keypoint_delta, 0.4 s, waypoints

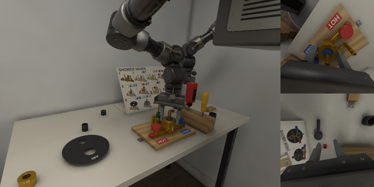R 294 274 936, 0 100 0, 75 0 -66, 40. L 147 307 625, 0 100 1, -90 -1 43, 61. Base. Camera 386, 1 29 96, 100 -4 0

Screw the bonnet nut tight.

R500500500500500500500500500 L498500501499500472501500526 B500500500
